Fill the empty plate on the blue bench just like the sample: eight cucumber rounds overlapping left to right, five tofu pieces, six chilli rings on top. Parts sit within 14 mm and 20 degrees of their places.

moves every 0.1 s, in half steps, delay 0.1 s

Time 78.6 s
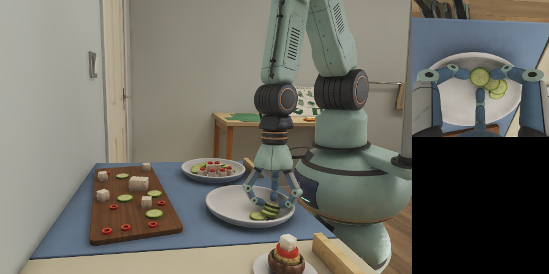C511 R540570407503600492467493406040t500471632i524513632m476514632e556425433

R474462511
R446464523500496500500
R419478533500490500500
R406490539502484502500
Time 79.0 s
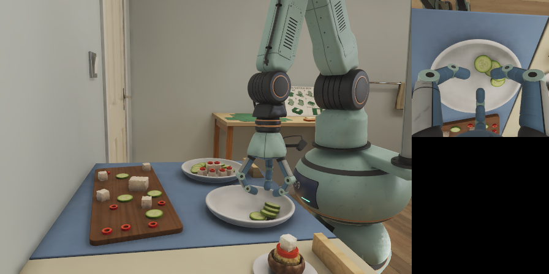C511 R534563410503600492468493406041t500471633i525514633m475514633e559421439

R400496543502480502500
R402500542503478504500
R400500541503478504500
R400500541503478504500
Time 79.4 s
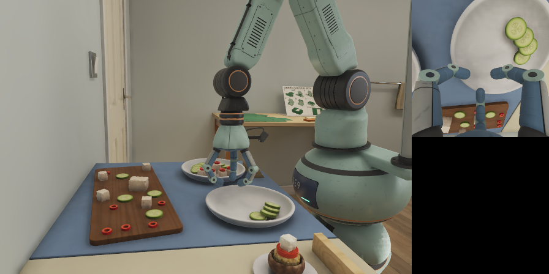C511 R513562419503600493481494402041t500471633i525514633m475514633e551424443

R400500543503478504500
R400500543503478504500
R400500543503478504500
R400500543503478504500
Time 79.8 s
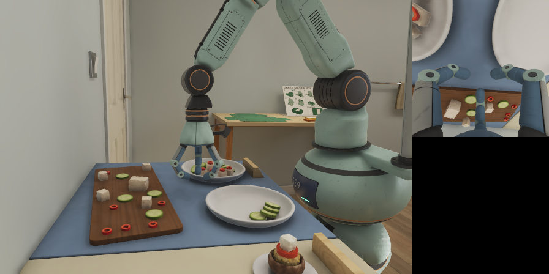C511 R489562429503600495500495400041t500471633i525514633m475514633e539432448

R402500540503478504500
R400498541503478504500
R402498540503478504500
R400500541503478504500
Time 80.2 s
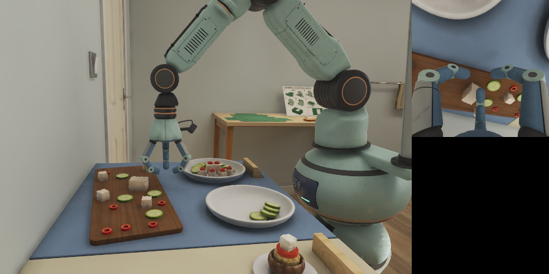C511 R470562437503600497515497401041t500471633i525514633m475514633e531439450

R402500540503478504500
R406500539503478504500
R415502536503478504500
R432506528501480504500
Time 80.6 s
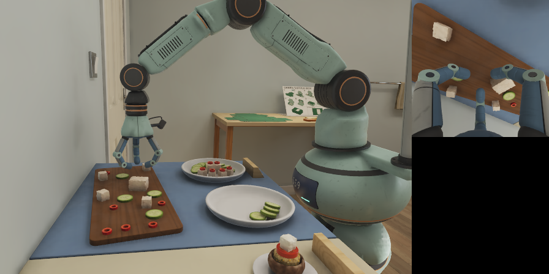C511 R447562448502600499533499406041t500471633i525514633m475514633e519454455

R455508519501484504500
R476508511503490504500
R489506504
R496502499500498502500
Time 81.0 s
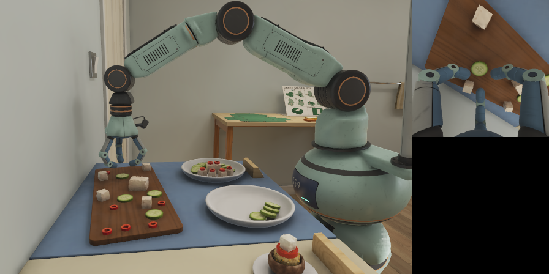C511 R439563451500600500543500410041t500471633i525514633m475514633e516460456

R500502500
hold
hold
hold
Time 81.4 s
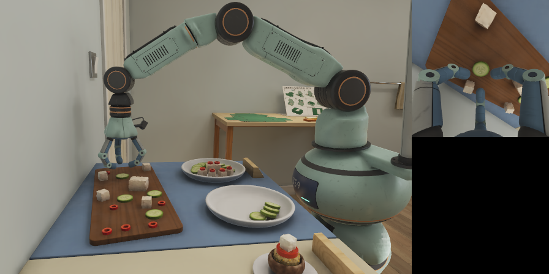C511 R438564452499600501543501410041t500471633i525514633m475514633e516460456

R502512500t500497500i503502500m497502500
R506524499
R504532499
R502530500
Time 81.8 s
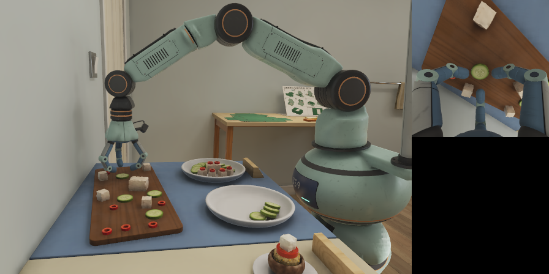C511 R439567451499600501543501410046t500469633i527515633m473516633e515461456

R500526500t500499500
R500520500
R500514500
R500510500
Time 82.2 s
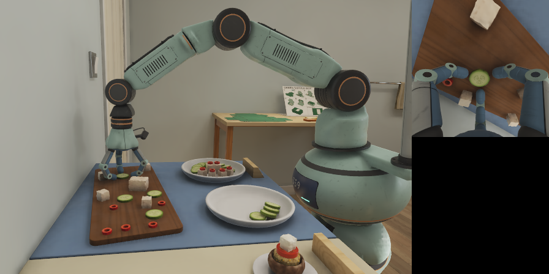C511 R439572451500600501543501410048t500468633i528516633m472516633e514464456

hold
hold
Rt500504500i496498500m504497500
hold
Rt500504500m504497500
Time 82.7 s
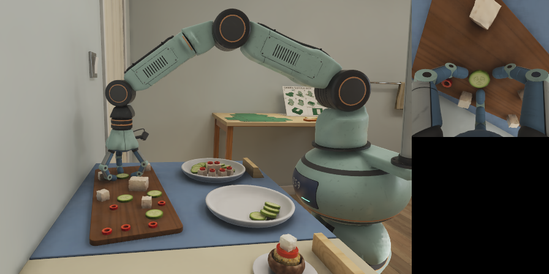C511 R439573451499600500543501410047t500468633i527516632m473516633e514464456

Rt500504500i496498500m504498500
R500504500t500506500i496498501m504498500
Rm504498500
Rt500499500i496498500m500500501
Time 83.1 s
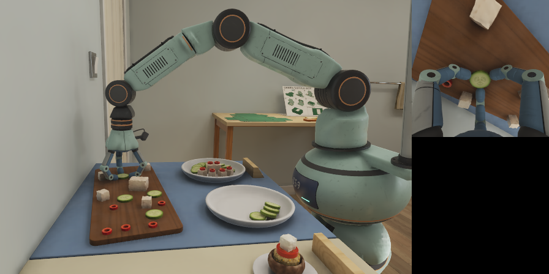C511 R439573451499600501543501410036t500474632i523513632m478513632e514465456

Rt500499499i498499499m502499499
Rt500502498i496498497m505497497
Ri497498498
R500502500
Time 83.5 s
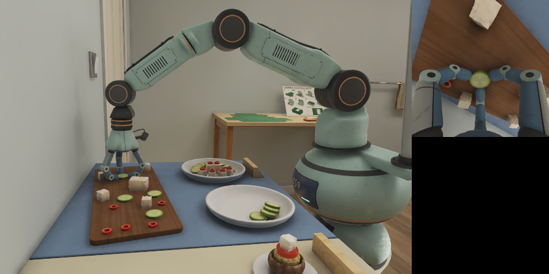C511 R439573451499600500543501410033t500475632i521512631m479512632e513465456

R500494500i497498499m504498499
R502482500
R504468499
R513458495
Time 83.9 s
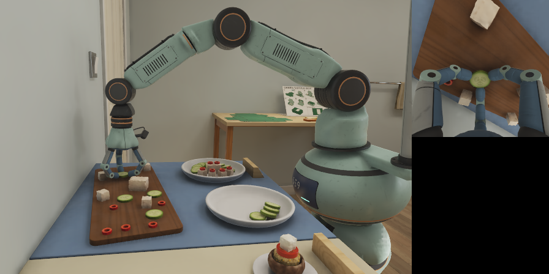C511 R439571451499600501543501410033t500475632i521512632m479512632e514463456

R538456486498502498500
R565462477497504496500
R583476469495504497500
R591492465495506497500
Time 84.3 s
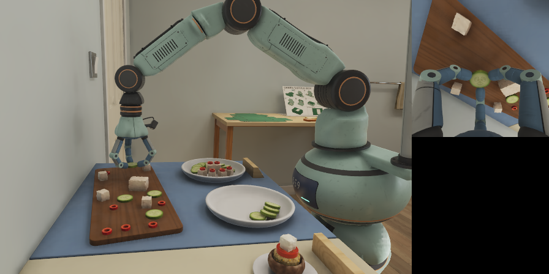C511 R449562448500600499542499409033t500475632i521512632m479512632e520453455

R591500467495506495500
R593500467495506495500
R591500465495506495500
R593500465495504495500
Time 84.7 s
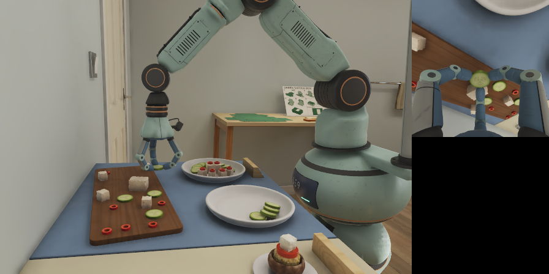C511 R469562440502600495538495407033t500475632i521512632m479512632e529440452

R591502467495504495500
R593502467495506495500
R591500465495506495500
R591500465495506495500
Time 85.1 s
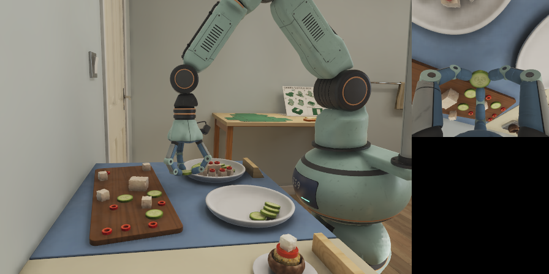C511 R489562432504600492534491406033t500475632i521512632m479512632e538432450

R593502467495506495500m503497498
R593502467495506495500
R593500465495504497500
R591500465493504497500
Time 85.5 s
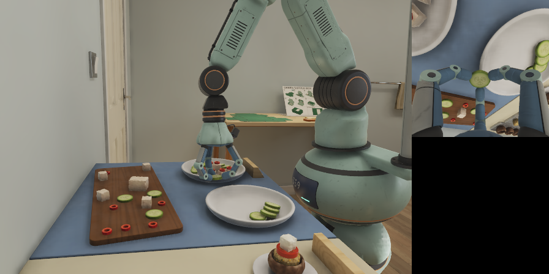C511 R509562424506599488529487405033t500475632i521512632m479511632e547426447

R591500467493506495500
R591502467495506495500
R587506468495506495500
R578510470495506495500
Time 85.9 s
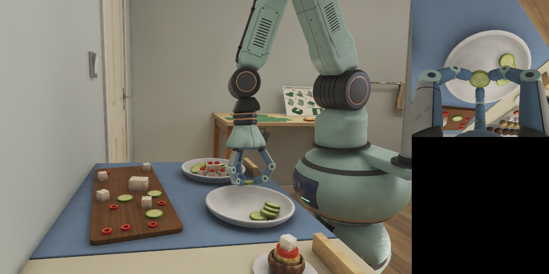C511 R529562417508598484525483405033t500475632i521512632m479511632e555421445

R551512479495504497500
R529516490495502497500
R513512495
R504506497
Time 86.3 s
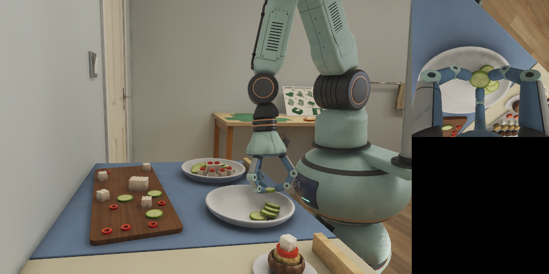C511 R539565413509598481522479405033t500475632i521512632m479511632e557421442

hold
R500502500
hold
hold
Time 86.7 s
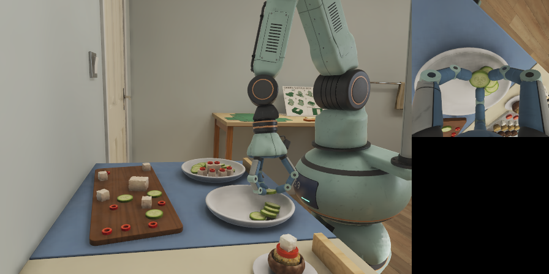C511 R539566413509598481522479405033t500475632i521512632m479511632e556422441

R500510500
R500520500
R500522500
R500518500
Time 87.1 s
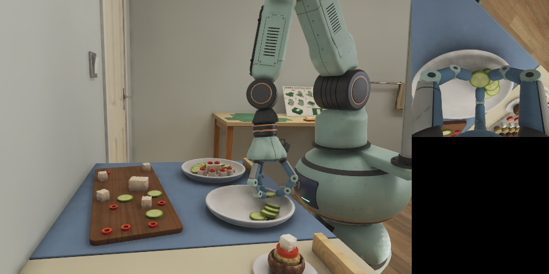C511 R539569413509598481522479405033t500475632i521512632m479511632e553424440

R500512500
R500506500
R500502500
R500502500
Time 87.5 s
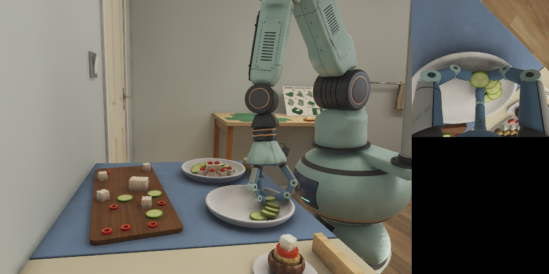C511 R539571413509598481522479405033t500475632i521512632m479511632e551425439

hold
hold
hold
Ri498498499m503498498
Rt500501500i499499500m501499500
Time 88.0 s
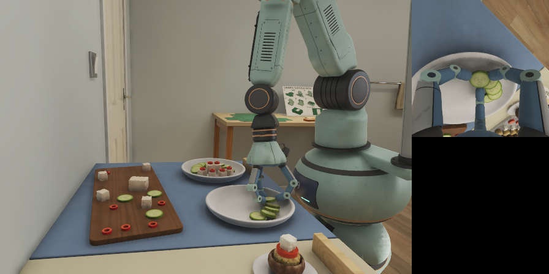C511 R539571413509598481522479405033t500475632i521512632m479511632e551425439

Rt500499500i501501500m499501500
Rt500497500i503502500m497502500
hold
hold
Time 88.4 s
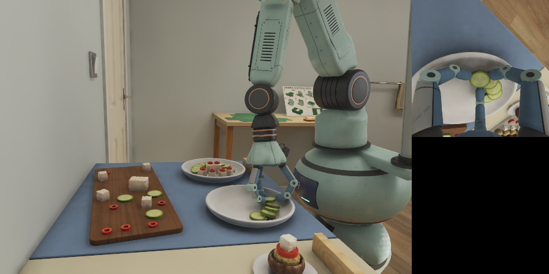C511 R539571413509598481522479405037t500473632i523513632m477512632e551425439

hold
Rm499501500
R500498500i500501501
R500488500
R498476500
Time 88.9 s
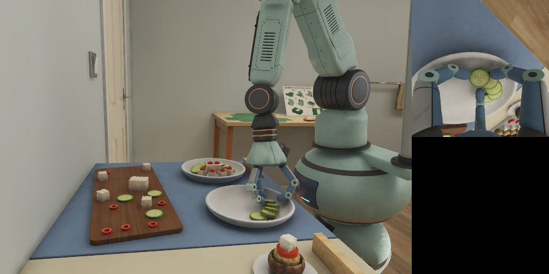C511 R539571413509598481522479405040t500472632i524513632m476514632e551425439

R482466502
R458462504
R430470506502500502500
R410484508507500503500
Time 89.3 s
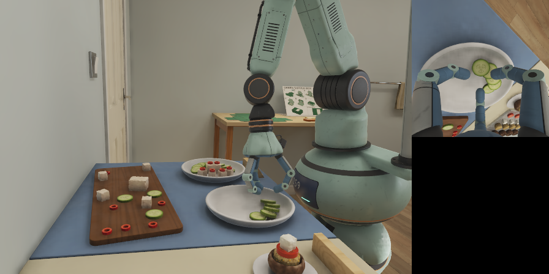C511 R533563413509598481522479405040t500472632i524514633m475514632e555421444

R402494508507500503500t500500501
R398498508509502502500
R398498508509502504500
R400500508509500506500
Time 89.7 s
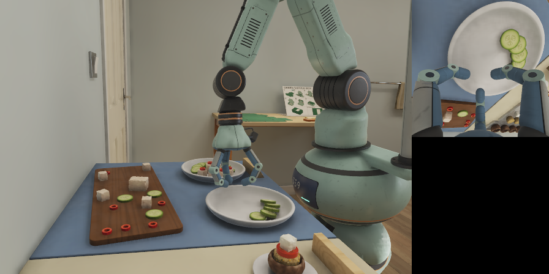C511 R514562415508599485522484404040t500472633i524514633m475514632e550425444

R400500508509500506500
R400500508507500507500
R402500508507500505500
R402500508509500504500
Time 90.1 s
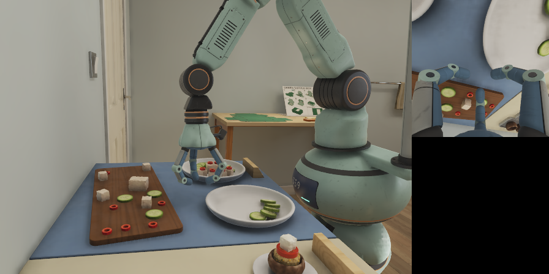C511 R492562417504600491522491403040t500472633i524514633m475514632e541431443

R405502507509502506500
R418504506507502507500
R440506504507500505500
R464508501505500503500
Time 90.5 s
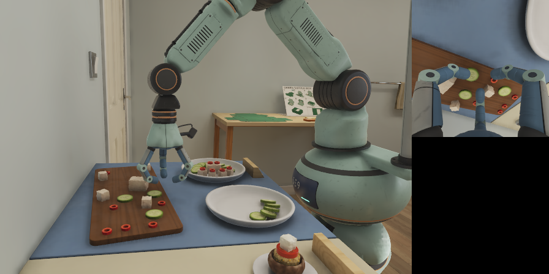C511 R472562419502600498522497402040t500472633i524514633m475514632e532440442

R484506501503500504500
R494504501
hold
hold
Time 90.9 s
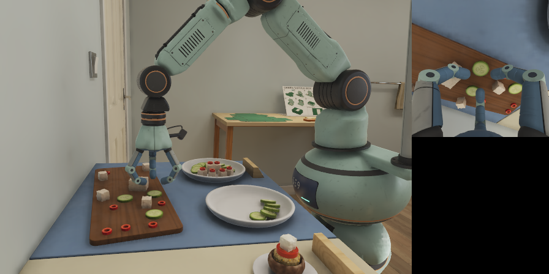C511 R467564420500600500522500402040t500472633i524514633m475514632e529443441

hold
R502514500t500496500i503502500m497502501
R504526499
R502530500
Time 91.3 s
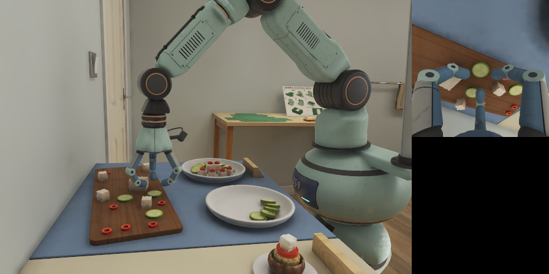C511 R467566420500600500522500402043t500470633i525515633m474515632e529444441

R500528500
R500526500i501500500
R500520500
R500514500
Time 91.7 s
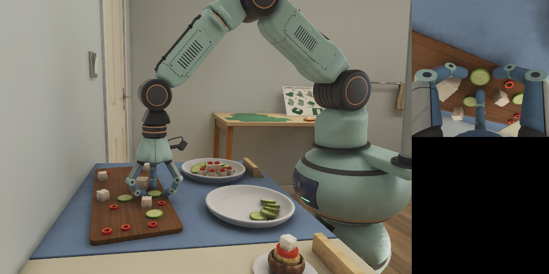C511 R468572420500600500522500402048t500468633i527516633m473516633e527447440

R500510500
hold
hold
Rt500505500i496498500m504498500
hold
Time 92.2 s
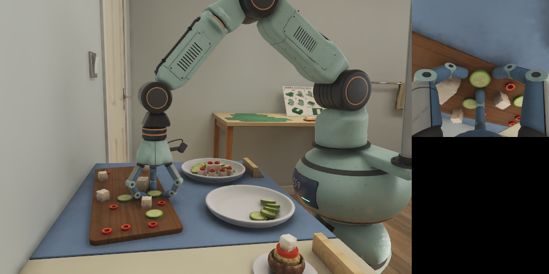C511 R468573420500600500522500402048t500468633i528516632m473516633e526448440

Rm504498500
Rt500506500i496498500m504498500
Rm504498500
Ri497498501
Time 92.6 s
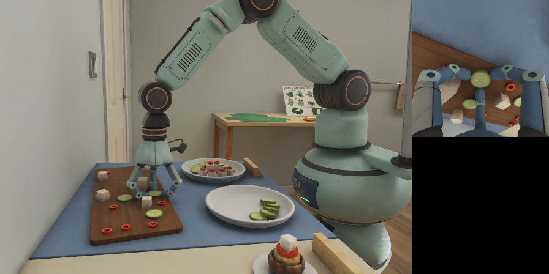C511 R467573420499600500522500402036t500474632i523514632m477513632e526448440

Rt500498500i500500501m500499500
Rt500500499i497498499m502498499
Rt500502499i496498498m504498498
hold
R500500500t500503499
R502492500i497498499m504498499
R504476499
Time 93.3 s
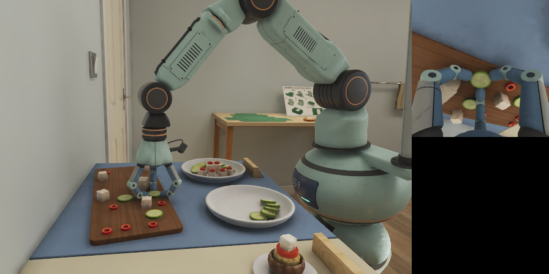C511 R468573420500600500522500402033t500476632i522513632m479512632e526448440

R508460498
R526456499500498498500
R555458499497492496500
R582470500495486495500m503498498
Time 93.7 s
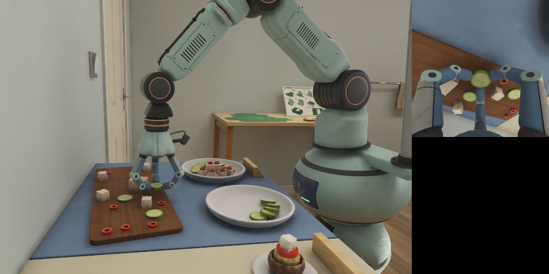C511 R470566420500600500522500403033t500476632i522512632m479512632e530443440

R598484501493482495500
R606496499493480493500
R607500497493480493500
R609502496493480493500
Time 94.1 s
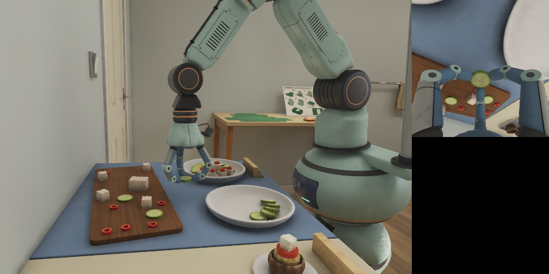C511 R490562419503600495534495406033t500476632i522512632m479512632e540432442

R606502499494482491500
R608502499494482491500
R608500499492480491500
R602502498493480493500
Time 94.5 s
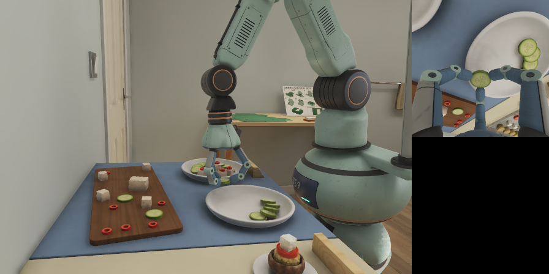C511 R514562418509599491546488412033t500476632i522512632m479512632e549425443

R589508498493480493500
R569514498493482493500
R543518500494486493500
R520518500497490495500
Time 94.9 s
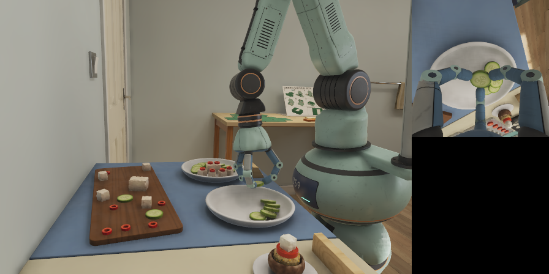C511 R533563418514598488558481421033t500476632i522512632m479512632e555422443

R508512500
R500504500
hold
hold
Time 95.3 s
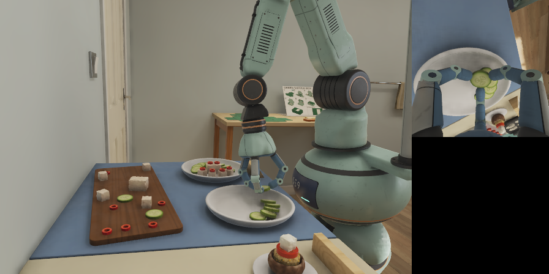C511 R536566418517598487561479424033t500476632i522512632m479512632e553423442

hold
R500512500
R500522500
R500522500
R498516500
